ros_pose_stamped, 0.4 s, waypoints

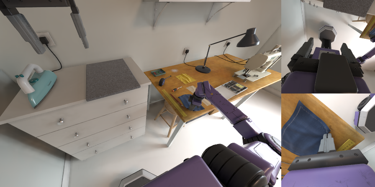R 378 -551 14, 0 0 -100, -70 71 -1, 2. L 445 54 516, 0 0 -100, 0 -100 0, 94. Camera 123 -29 596, 66 -28 -70, -38 -92 0
right_pose: {position: {x: 0.3783, y: -0.5512, z: 0.0135}, orientation: {x: -0.380, y: 0.925, z: -0.002, w: 0.002}}
right_gripper: {position: 0.0024}
left_pose: {position: {x: 0.4454, y: 0.0545, z: 0.5162}, orientation: {x: 1.000, y: 0.000, z: 0.001, w: 0.001}}
left_gripper: {position: 0.0940}

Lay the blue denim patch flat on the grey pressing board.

right_pose: {position: {x: 0.3778, y: -0.5531, z: 0.0228}, orientation: {x: -0.380, y: 0.925, z: 0.001, w: -0.002}}
right_gripper: {position: 0.0032}
left_pose: {position: {x: 0.4475, y: 0.0523, z: 0.5156}, orientation: {x: 1.000, y: 0.000, z: 0.000, w: 0.000}}
